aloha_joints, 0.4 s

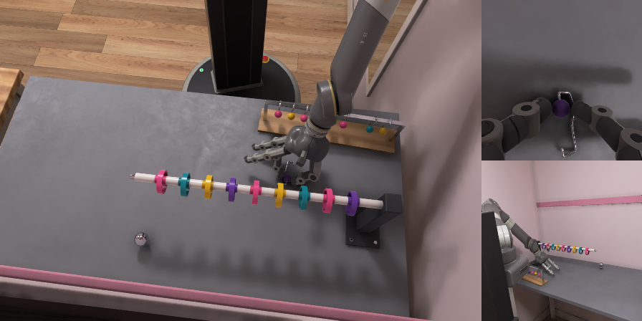R joints -44 66 -39 104 -132 -14 -63, 643 11 827, 29 -35 -89, -64 -76 9, 22, tips 0 -24 176, 30 121 160, 0 22 178, -30 122 160. Torso joints 858. Base. Camera 957 -191 1784, -37 7 -92, 20 98 0
[-0.769, 1.150, -0.683, 1.824, -2.303, -0.250, -1.100, 0.15, 0.000, -0.024, 0.176, 0.030, 0.121, 0.160, 0.000, 0.022, 0.178, -0.030, 0.122, 0.160, 0.858, 0.000, 0.000, 0.000]

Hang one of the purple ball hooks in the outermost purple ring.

[-0.769, 1.149, -0.683, 1.824, -2.303, -0.250, -1.100, 0.02, 0.000, -0.021, 0.176, 0.030, 0.125, 0.157, 0.000, 0.017, 0.178, -0.030, 0.124, 0.157, 0.858, 0.000, 0.000, 0.000]
